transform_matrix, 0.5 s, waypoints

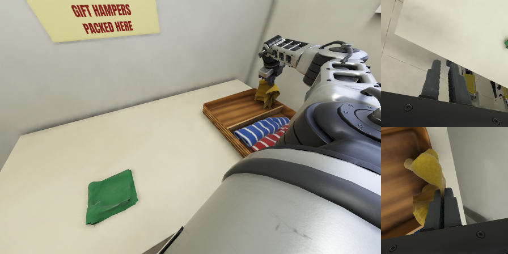R 276 -813 150, -15 -48 -86, -26 -83 50, 3. L 328 314 203, -1 0 -100, -3 -100 0, 14. Base. Head -43 46. Camera 99 -55 473, 51 -48 -72, -68 -73 0
right matrix: 0.955 -0.258 -0.150 0.276 -0.298 -0.825 -0.479 -0.813 0.000 0.502 -0.865 0.150; gripper: 0.003
left matrix: 0.999 -0.031 -0.005 0.328 -0.031 -0.999 0.004 0.314 -0.005 -0.004 -1.000 0.203; gripper: 0.014
base: 0.000 0.000 0.000
head: -0.751 0.798

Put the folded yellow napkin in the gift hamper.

right matrix: 0.954 -0.224 -0.197 0.305 -0.298 -0.727 -0.619 -0.719 -0.004 0.649 -0.761 0.071; gripper: 0.000
left matrix: 0.999 -0.031 -0.005 0.328 -0.031 -0.999 0.004 0.315 -0.005 -0.004 -1.000 0.203
